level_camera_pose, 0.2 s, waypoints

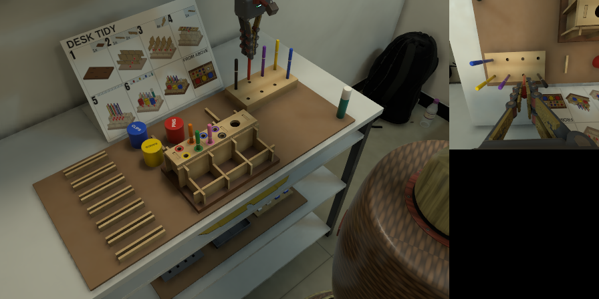R 69 659 1007, 0 100 1, -79 0 -61, 7. Base. Camera 1604, -1 74 68, 100 1 0
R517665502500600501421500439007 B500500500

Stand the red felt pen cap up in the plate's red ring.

R516659497499600500421500439000
